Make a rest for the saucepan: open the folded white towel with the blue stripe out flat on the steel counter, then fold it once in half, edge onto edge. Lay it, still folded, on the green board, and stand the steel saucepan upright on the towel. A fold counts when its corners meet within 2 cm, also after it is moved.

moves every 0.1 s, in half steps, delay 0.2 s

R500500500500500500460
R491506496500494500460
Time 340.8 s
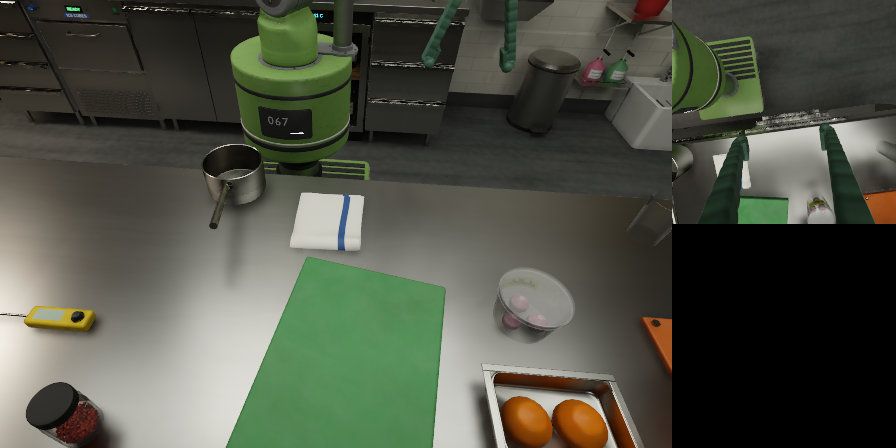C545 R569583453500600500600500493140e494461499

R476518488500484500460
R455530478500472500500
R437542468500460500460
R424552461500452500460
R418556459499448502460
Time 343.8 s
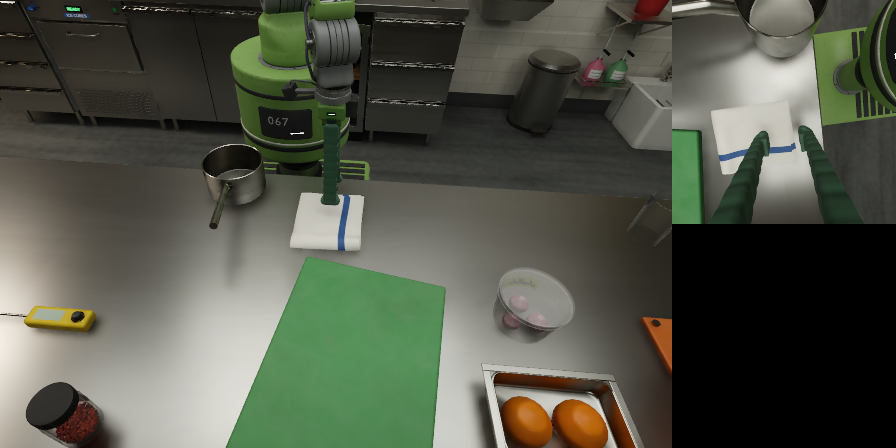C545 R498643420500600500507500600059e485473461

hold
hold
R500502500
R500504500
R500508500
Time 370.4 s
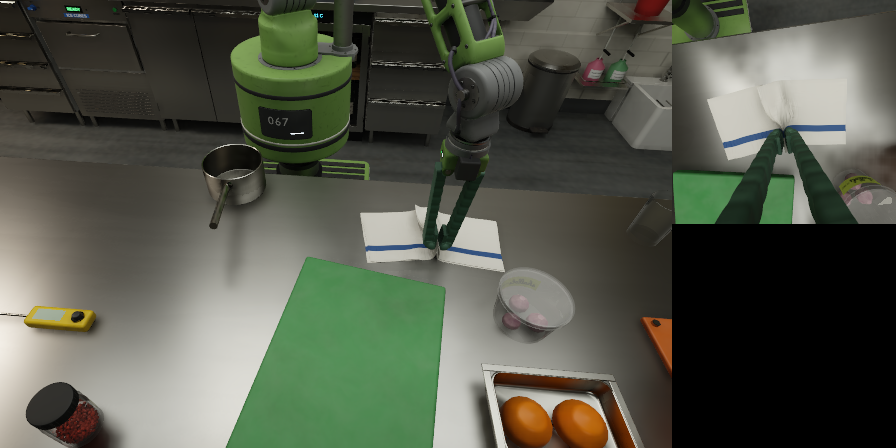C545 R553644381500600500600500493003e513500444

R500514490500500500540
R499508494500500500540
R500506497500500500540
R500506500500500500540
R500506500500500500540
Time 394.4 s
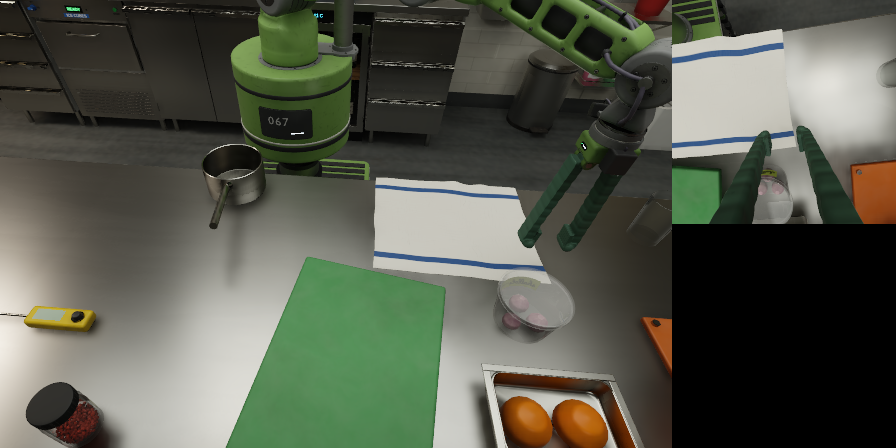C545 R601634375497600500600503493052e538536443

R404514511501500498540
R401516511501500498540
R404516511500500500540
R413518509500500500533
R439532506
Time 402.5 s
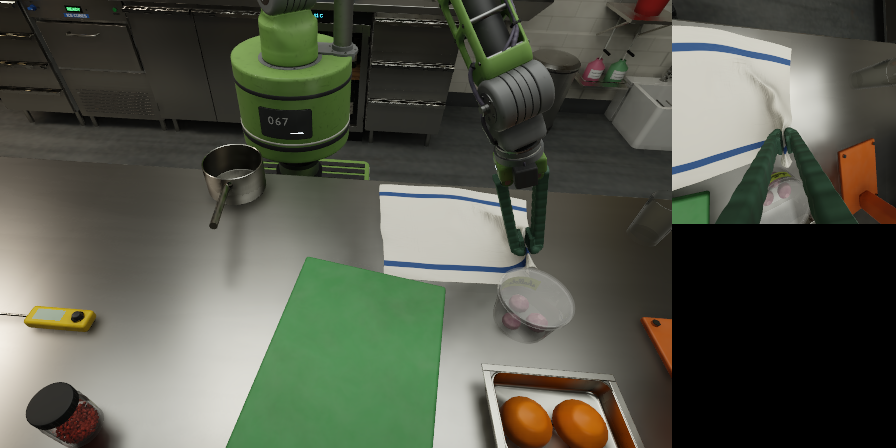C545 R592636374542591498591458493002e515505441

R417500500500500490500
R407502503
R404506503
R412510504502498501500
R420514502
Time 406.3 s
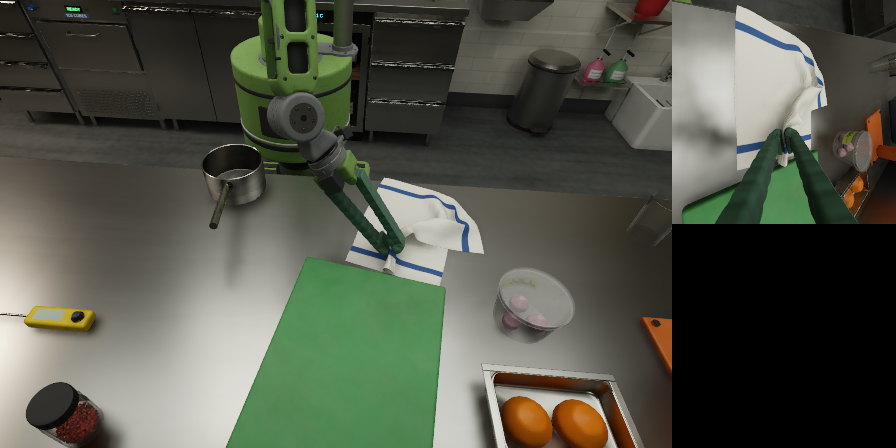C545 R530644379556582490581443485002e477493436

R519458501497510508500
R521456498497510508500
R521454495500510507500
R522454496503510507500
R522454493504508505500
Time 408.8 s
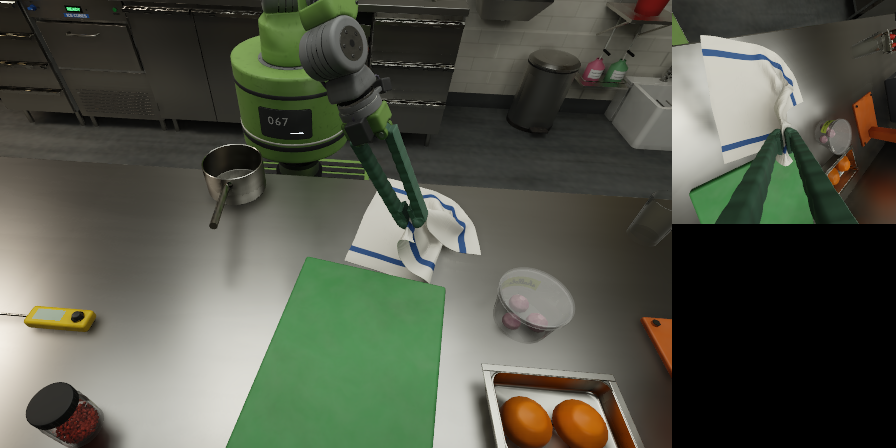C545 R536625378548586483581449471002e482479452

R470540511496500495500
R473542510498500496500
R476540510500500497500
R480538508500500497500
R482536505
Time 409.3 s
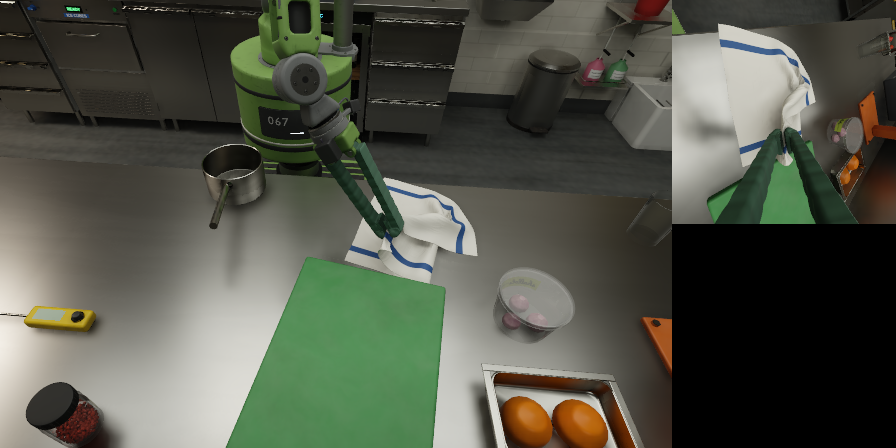C545 R527636381553583481578444472002e477484445

R487532505
R492520504
hold
hold
hold
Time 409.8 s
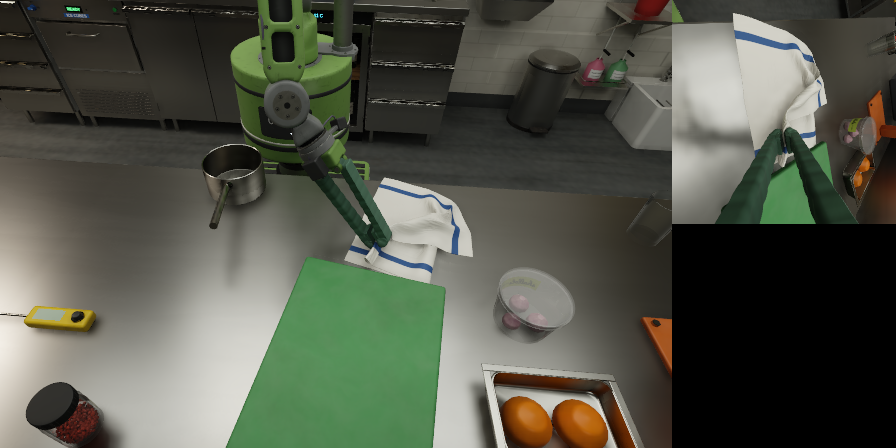C545 R523644383554582480577443472002e475489439

hold
hold
hold
hold
hold
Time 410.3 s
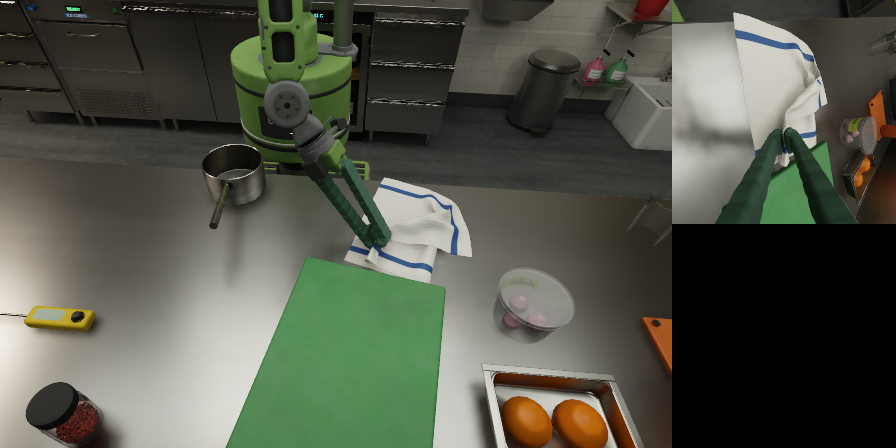C545 R523644383554582480577443472002e475489440

hold
R500498500500500500528
R497496500
R484494506
R470492511
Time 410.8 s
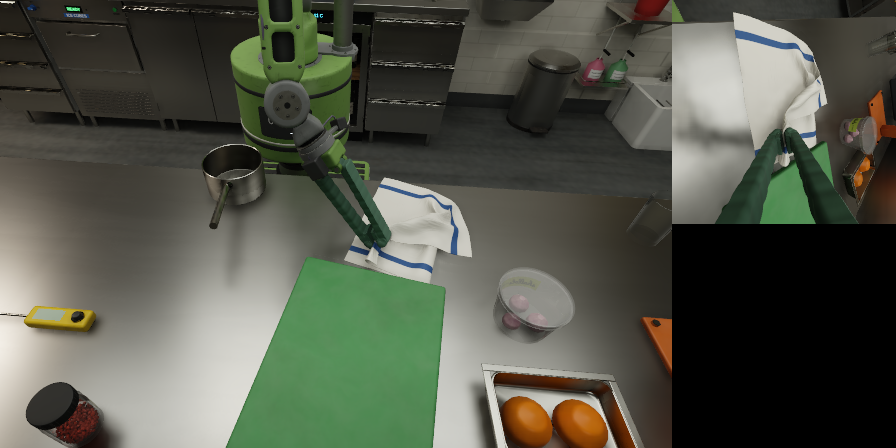C545 R523644383554582480577443472002e475489440

R468482511
R474470509502500501540
R496452499504500505540
R517442490505500511540
R529462484508500520500
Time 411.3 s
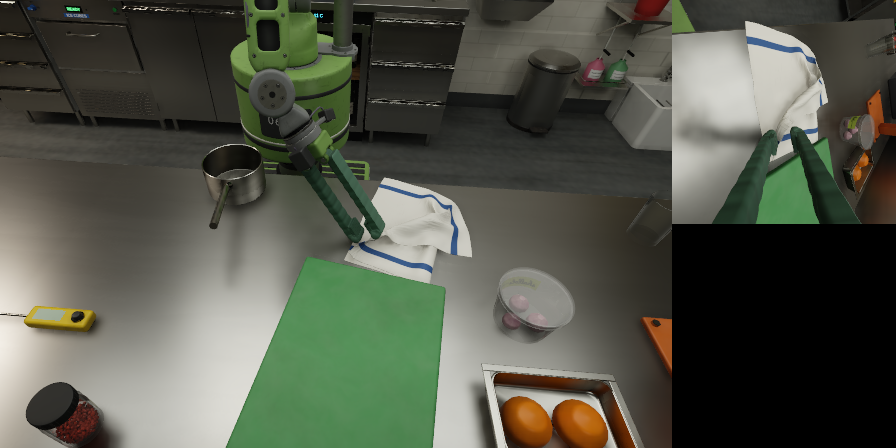C545 R517640385554582480577443472032e470485443

R530490482511500530500
R529502476512500531500
R529504476511500530500
R531504478511500532500
R535506475512500535500
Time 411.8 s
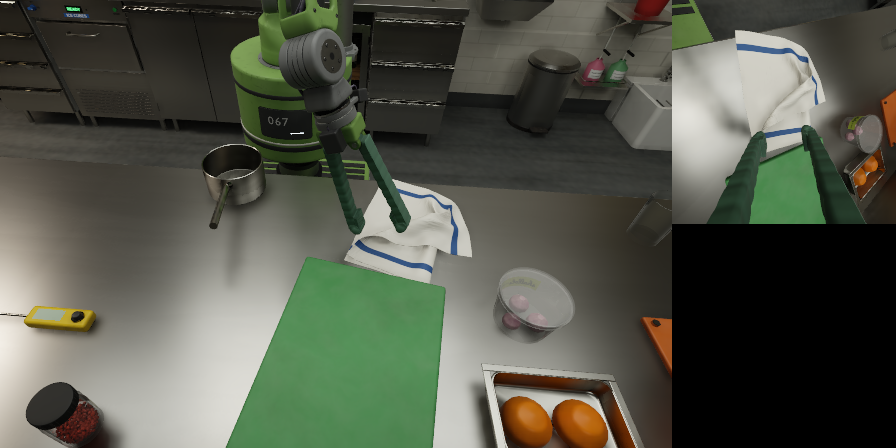C545 R523632381536592488587462468072e481480450

R531506473512500535500
R526506477510502531500
R520504482507502525500
R511502491
hold
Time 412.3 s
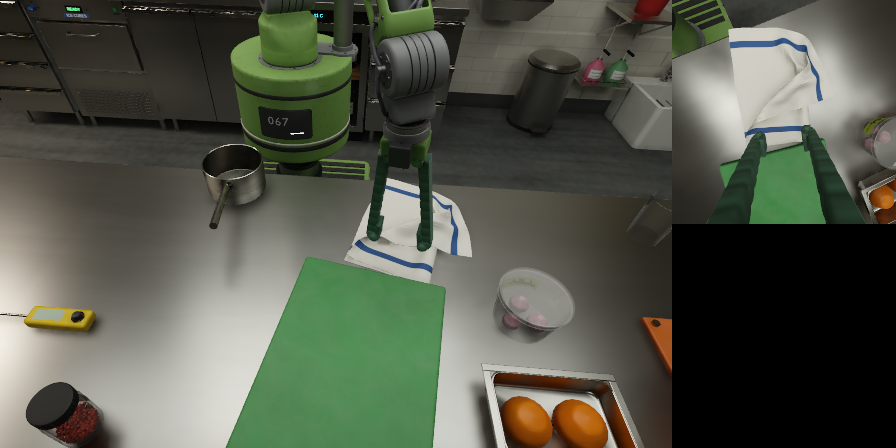C545 R532633374506600499594494466072e498490444

R497498500498500499500
hold
hold
R500500500
R498506499
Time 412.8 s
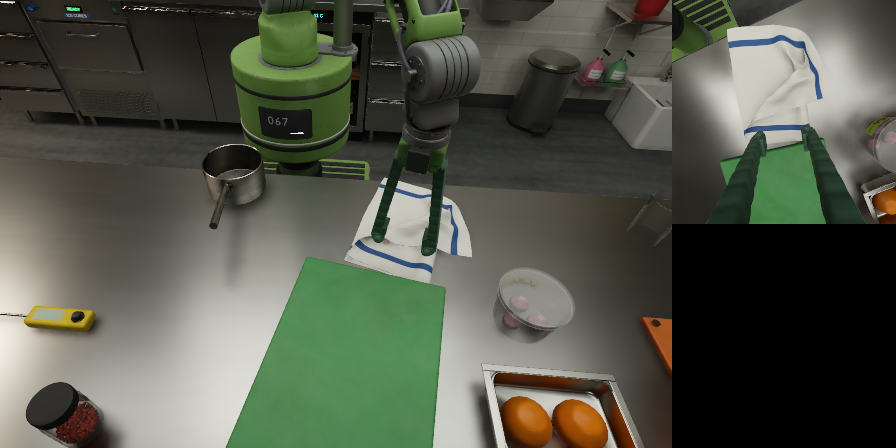C545 R533633373500600500594500466072e501493443

R494522498500502500500
R490536497500504500500
R491544499
R496548499
R498546499
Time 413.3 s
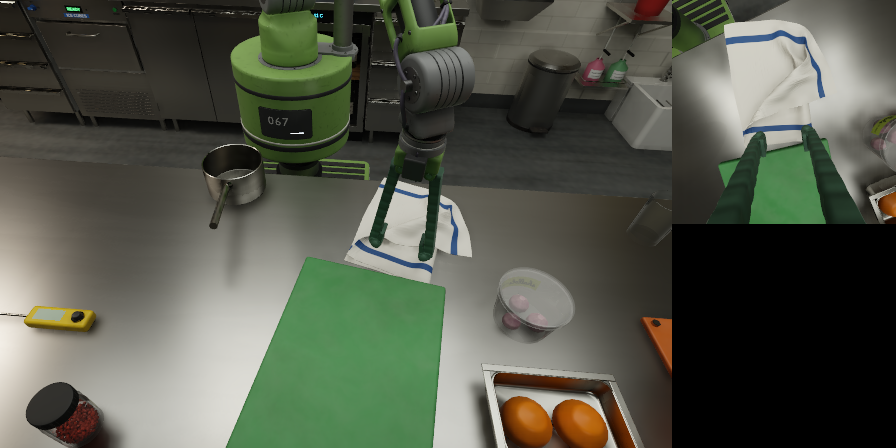C545 R532638372500600500593500464072e501495441

R500538497
R500526500
R500514500
hold
R501506506
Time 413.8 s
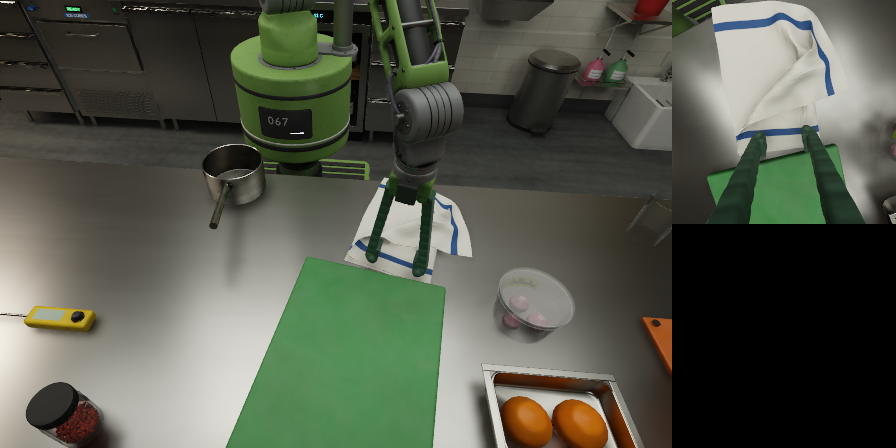C545 R531648372500600500593500464072e502501437

R504506522500498500500
R509506543500494500500
R512506560500492500500
R513506568502490501500
R512506572503490500500
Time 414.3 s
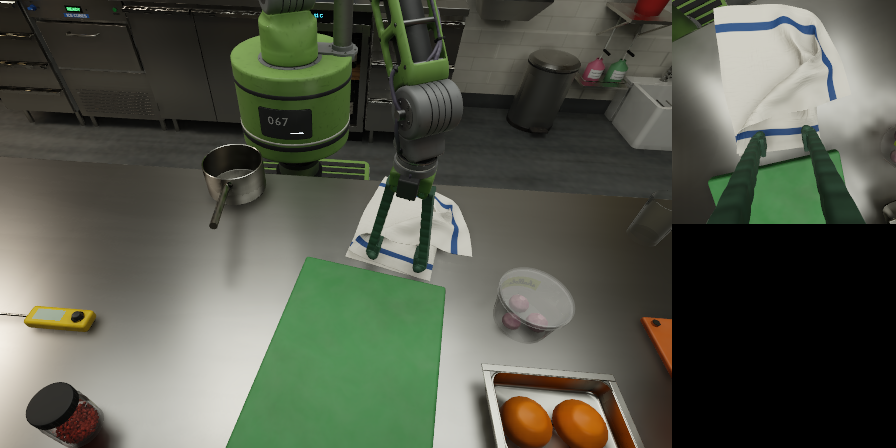C545 R532648376500600499594500466072e503498439

R514506574503490500500
R514506574503490500500
R514506574503490500500
R512506572503492500500
R512506572502492501500
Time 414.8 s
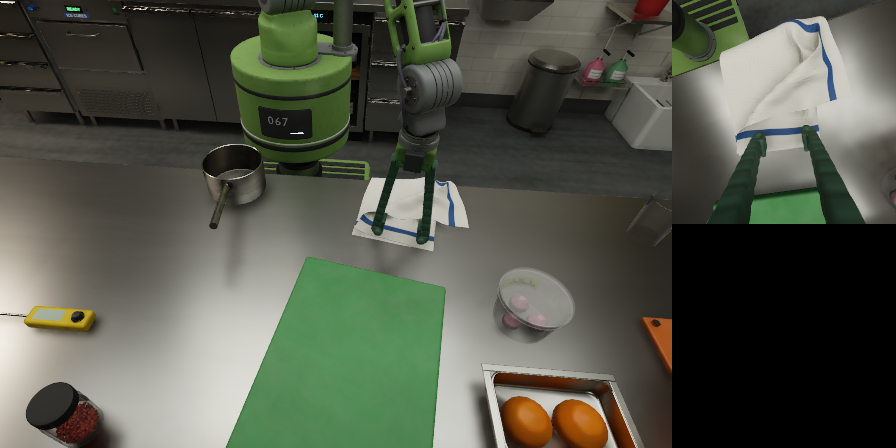C545 R536648394500600499597500475072e506491448

R514506574502490501500
R514506574503490500500
R512506572503490500500
R512506572503490500500
R512506572503490500500
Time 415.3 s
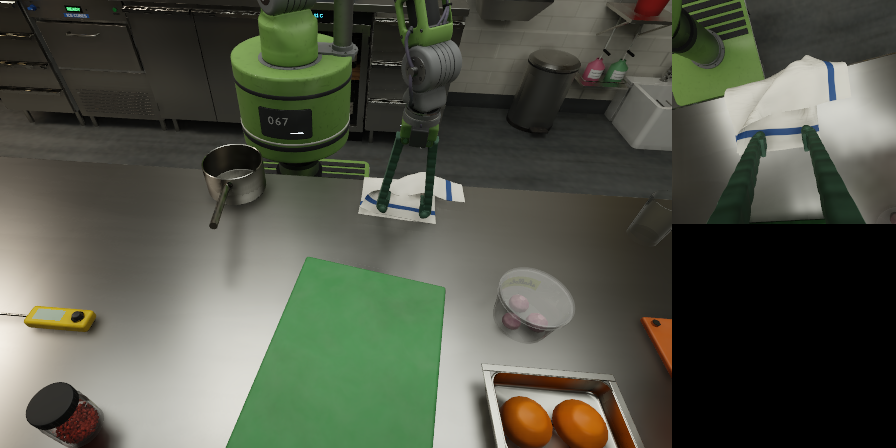C545 R540648413500600499599500483072e510485457

R510506569503490500500
R510506559503492500500
R508506545503494500500
R504506525
hold
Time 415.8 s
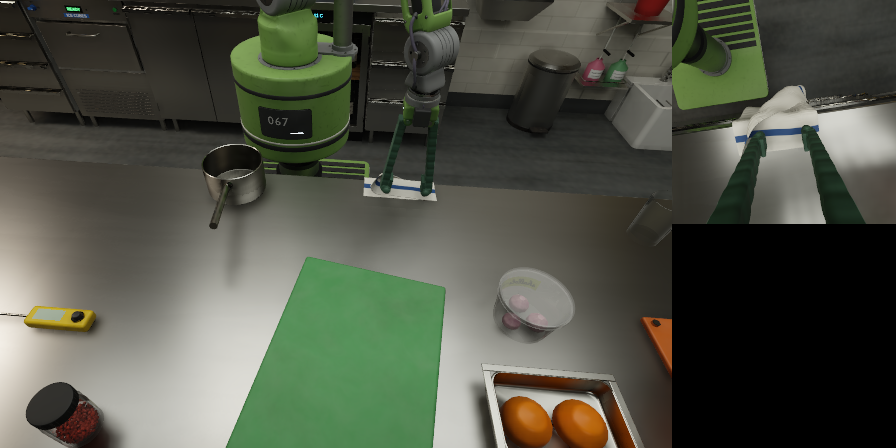C545 R544648431500600499600500492072e513481465

hold
R499506502
hold
hold
hold
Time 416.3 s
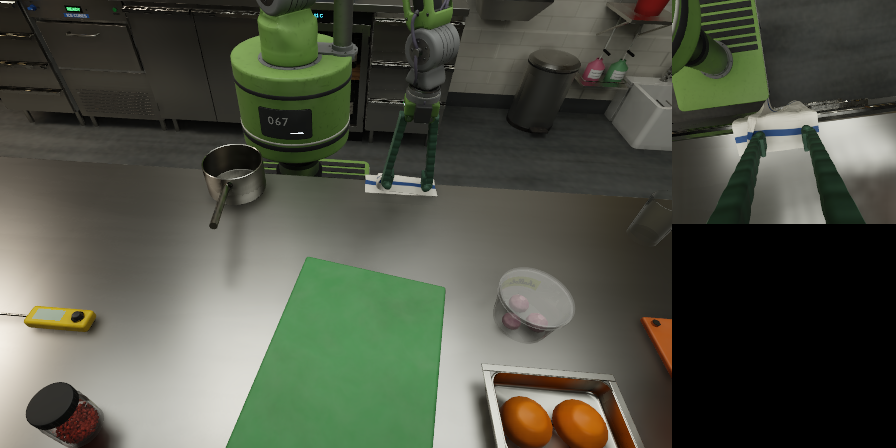C545 R544648434500600500600500493072e513480467

hold
hold
hold
hold
hold
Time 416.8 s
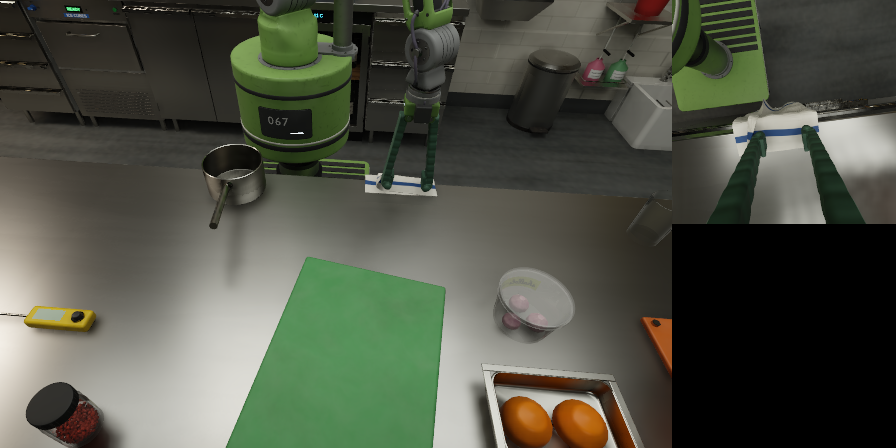C545 R544648434500600500600500493072e513480467

hold
hold
hold
hold
hold
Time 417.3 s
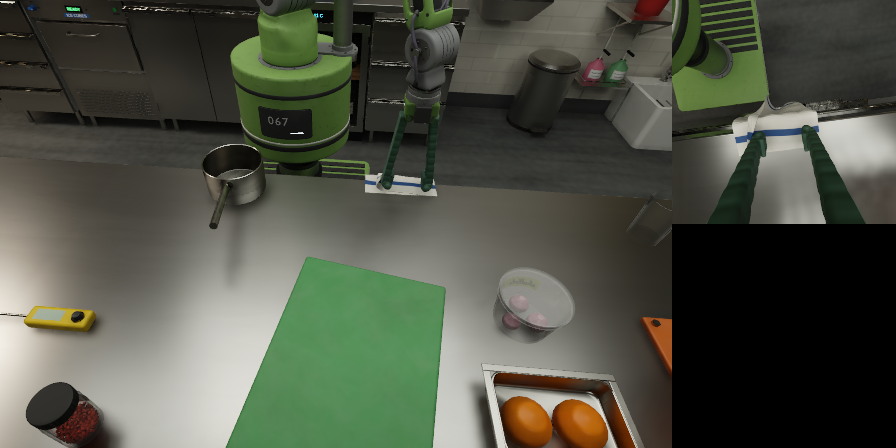C545 R544648434500600500600500493072e513480467

hold
hold
hold
hold
hold
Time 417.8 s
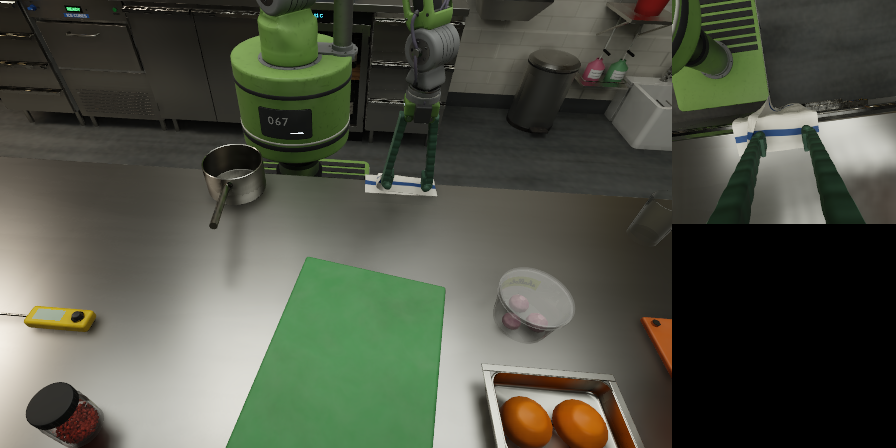C545 R544648434500600500600500493072e513480467

hold
hold
hold
hold
hold
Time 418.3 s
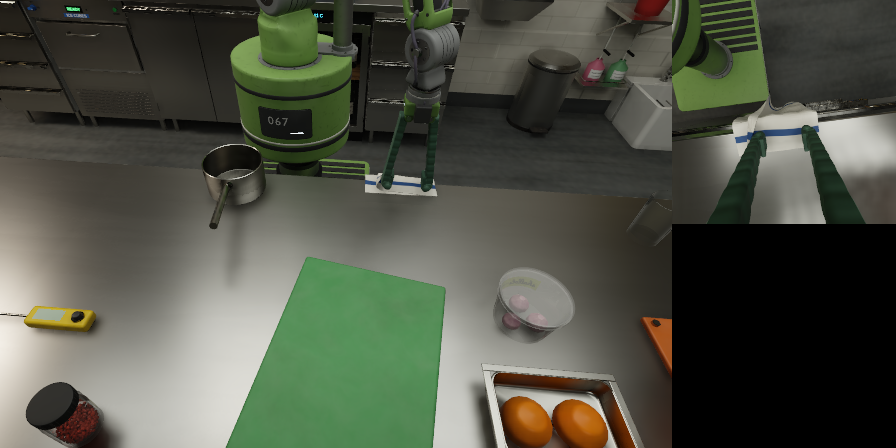C545 R544648434500600500600500493072e513480467

hold
hold
hold
hold
hold
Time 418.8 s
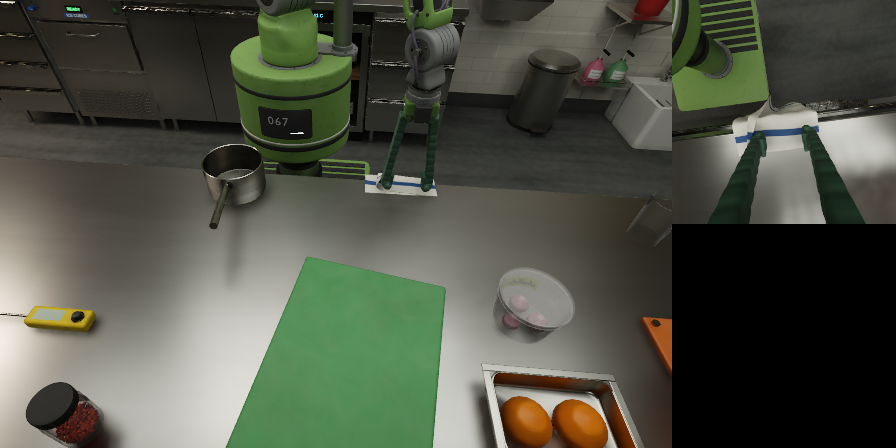C545 R544648434500600500600500493072e513480467

hold
hold
hold
hold
hold
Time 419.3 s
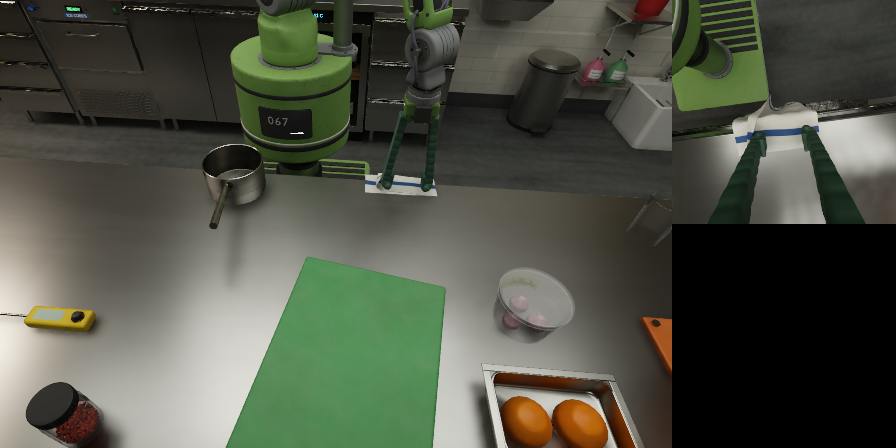C545 R544648434500600500600500493072e513480467

hold
R492506501502500501540
R486508502500500503540
R483508503500500503540
R480510503502500501540
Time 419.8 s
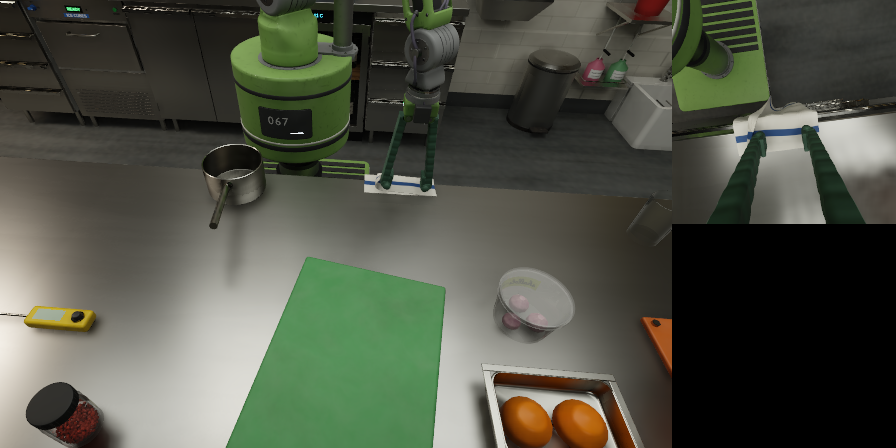C545 R543648434500600500600500493072e513480466

R478512504502500501540
R479512502500500503536
R486512502
hold
hold
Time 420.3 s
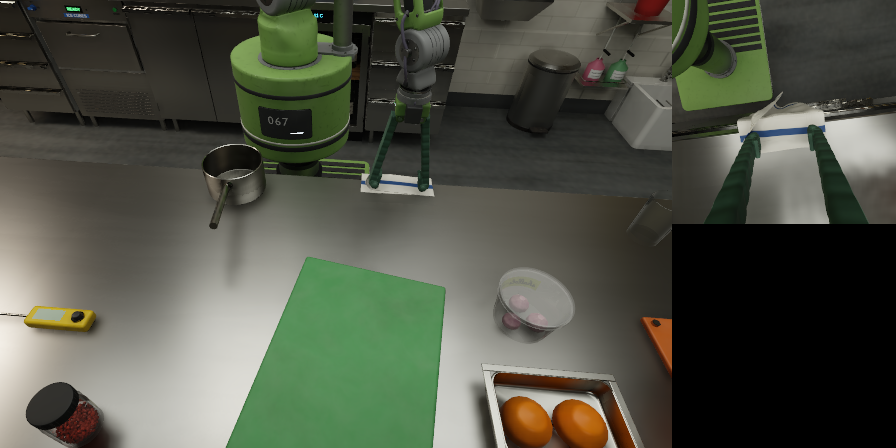C545 R539649434500600500600500493100e511480466

hold
hold
hold
hold
hold
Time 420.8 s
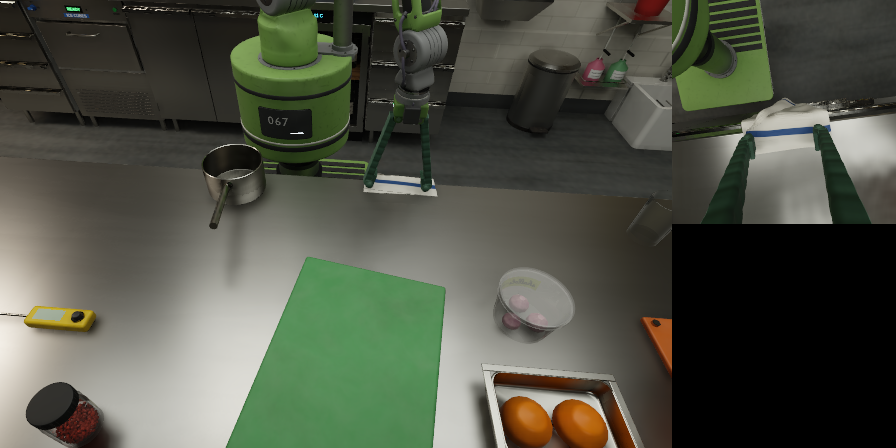C545 R539649434500600500600500493116e511480466

hold
hold
R500506497502506501500
R499506492502512501500
R496506488500520503500
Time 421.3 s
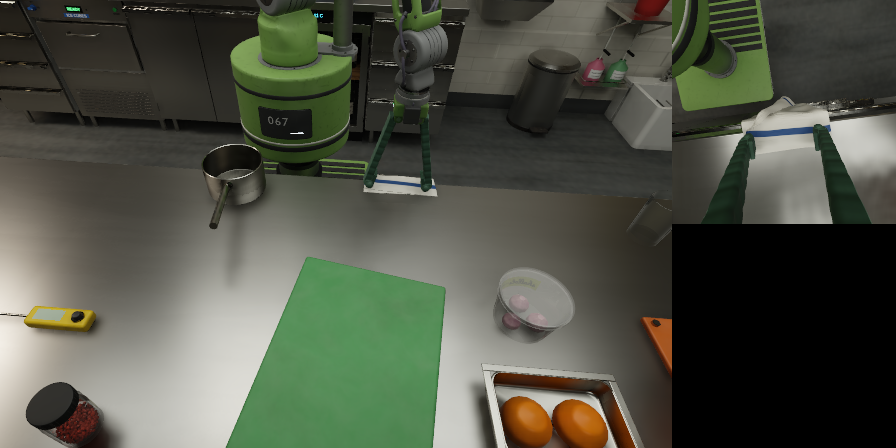C545 R539649434500600500600500493116e511480466

R497506483499526502500
R495506482499530502500
R495506479502532501500
R494506481502532501500
R491506481500532503500
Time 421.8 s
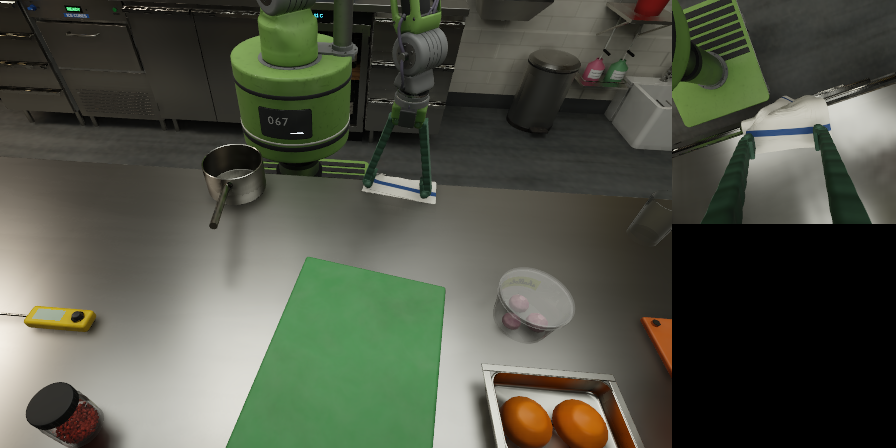C545 R538649431500600500596500471116e511480464

R492506484499532502500
R493506485499530502500
R494506488502522501500
R494506491502516501500
hold
